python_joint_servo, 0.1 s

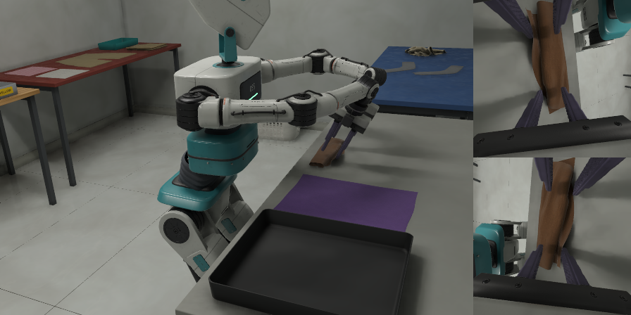R joints 88 -17 -85 47 -72 101 -19, 387 136 41, -41 3 -91, 91 -7 -41, 45. L joints 93 48 -94 91 108 -107 -50, 400 279 41, -41 3 -91, -91 7 41, 45. Torso joints 299. Base. Camera 638 -1414 661, -34 86 -38, 94 35 -4
right.servo_j([1.536, -0.293, -1.490, 0.821, -1.257, 1.764, -0.334])
right.gripper.move(0.045)
left.servo_j([1.624, 0.846, -1.633, 1.591, 1.877, -1.871, -0.866])
left.gripper.move(0.045)
torso.move(0.299)
base.move(0.000, 0.000, 0.000)

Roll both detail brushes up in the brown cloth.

right.servo_j([1.558, -0.288, -1.489, 0.837, -1.266, 1.760, -0.323])
left.servo_j([1.650, 0.859, -1.637, 1.612, 1.873, -1.857, -0.861])
